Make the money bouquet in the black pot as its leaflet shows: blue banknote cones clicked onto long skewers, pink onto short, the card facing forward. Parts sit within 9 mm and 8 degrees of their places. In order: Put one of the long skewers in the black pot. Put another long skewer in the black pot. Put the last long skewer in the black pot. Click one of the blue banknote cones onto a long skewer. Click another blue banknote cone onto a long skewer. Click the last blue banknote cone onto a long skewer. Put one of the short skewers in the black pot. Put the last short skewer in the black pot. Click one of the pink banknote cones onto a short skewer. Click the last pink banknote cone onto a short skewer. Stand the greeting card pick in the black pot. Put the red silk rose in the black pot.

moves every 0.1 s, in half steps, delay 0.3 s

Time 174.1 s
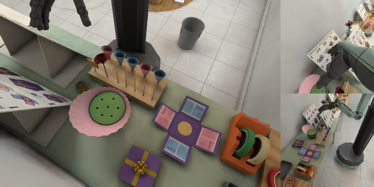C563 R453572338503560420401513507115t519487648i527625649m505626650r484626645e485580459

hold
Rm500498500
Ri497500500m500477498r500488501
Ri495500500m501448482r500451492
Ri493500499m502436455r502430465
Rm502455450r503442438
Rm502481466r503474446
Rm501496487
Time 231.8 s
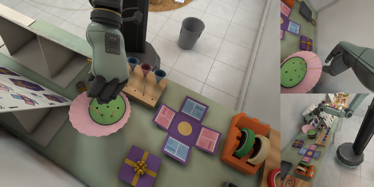C563 R480592298455584470541490409004t520540649i521573650m508553589r487548579e486569422

R543530596493490506500
R539532594495490507500
R536530586496490505500
R533524578494490504500
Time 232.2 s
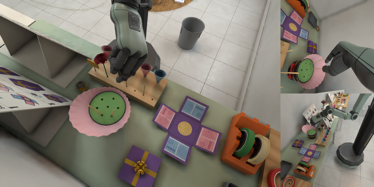C563 R490595316454581463548487413004t520540649i521573650m508553589r487548579e488576440

R526516563496492505500
R518508544497494503500
R509504521
hold
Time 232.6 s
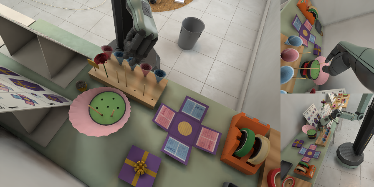C563 R498600334454577456555485418004t520540649i521573650m508553589r487548579e486580462

hold
hold
hold
R497506497500508500500
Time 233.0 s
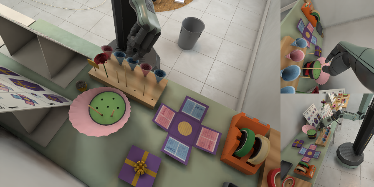C563 R500601338454576454556485419004t520540649i521573650m508553589r487548579e485580468

R494514489500518500500
R493520484502524501500
R492522484502524501500
R489522485499522502500
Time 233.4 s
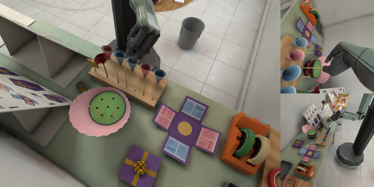C563 R499602338452576456553485416004t520540649i521573650m508553589r487548579e485580468

R486522488499520502500
R482524491500514500500
R484522491500508500500
R492512494
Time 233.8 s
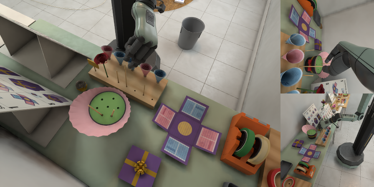C563 R496607334445576466537486408004t520540649i521573650m508553589r487548579e487580462

R498504499
R499500502
hold
hold
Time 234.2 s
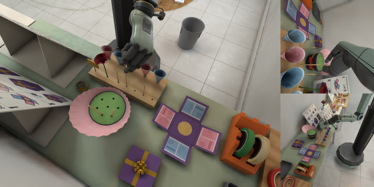C563 R494610333443576469532486406004t520540649i521573650m508553589r487548579e488580460

hold
R502500501
hold
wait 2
R498500499
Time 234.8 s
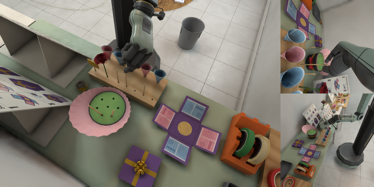C563 R494610333443576469532486406004t520540649i521573650m508553589r487548579e488580460

hold
R499500497
hold
hold
hold
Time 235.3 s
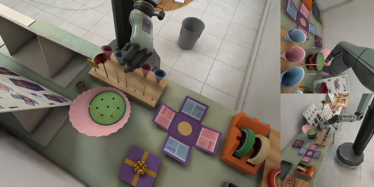C563 R494610333443576469532486406004t520540649i521573650m508553589r487548579e488580460

Rt500503500i501495500
Rt500505500i501494500
Rt500505500i501494500
Rt500505500i501494500
Rt500504500i501494500
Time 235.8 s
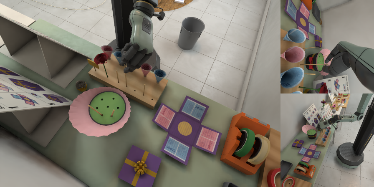C563 R493610333443576469532486406001t520541649i522571651m508553589r487548579e488580460

Rt500505500
Rt500503499i500495498m500500499
Rt501506498i500495498m500500496r500500497
Rt501506497r500500496
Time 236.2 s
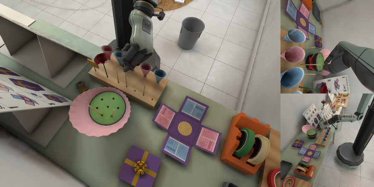C563 R494610333443576469532486406000t519545649i523565651m508553589r487548579e488580460

Ri500498499m500500496
Rm500500496r500500497
Rm500500496r500501497
hold
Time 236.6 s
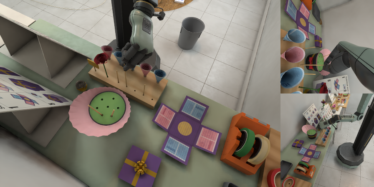C563 R494610333443576469532486406000t519543649i522561650m508553586r487549576e488580460

R500490500
R503474499m500500499r500501498
R501456498500502500500
R496444498t501508499
